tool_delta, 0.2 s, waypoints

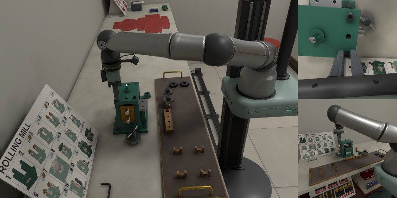R -161 531 822, 0 100 0, 17 0 -99, 12. Base. Camera 718, -4 56 83, 100 7 0

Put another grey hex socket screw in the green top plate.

R501499501500500500488 B500500500
